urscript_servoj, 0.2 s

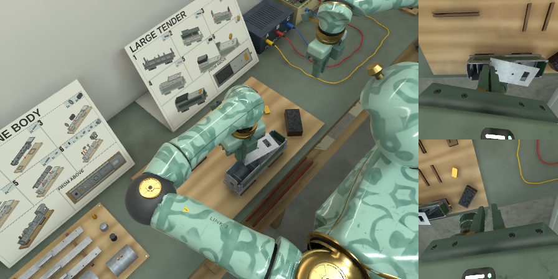R joints 131 61 -113 120 -108 105 -158, 416 -279 178, 0 0 -100, 2 -100 0, 16. L joints 107 23 -96 112 127 -102 107, 411 53 118, 1 1 -100, -23 -97 -1, 2. Torso joints 294. Base. Camera 88 438 948, 42 -36 -83, -71 -71 -4
servoj([2.2824, 1.0675, -1.9763, 2.1025, -1.8778, 1.8344, -2.7643]) # right
rq_move(217) # right
servoj([1.8733, 0.4038, -1.6819, 1.9596, 2.2223, -1.7841, 1.8631]) # left
rq_move(250) # left
set_torso([0.294])
set_base([0.000, 0.000, 0.0000])

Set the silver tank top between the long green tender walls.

servoj([1.9014, 0.3039, -1.7236, 1.9442, 2.2029, -1.7009, 2.1049]) # left
rq_move(254) # left
set_base([0.000, 0.000, -0.0001])
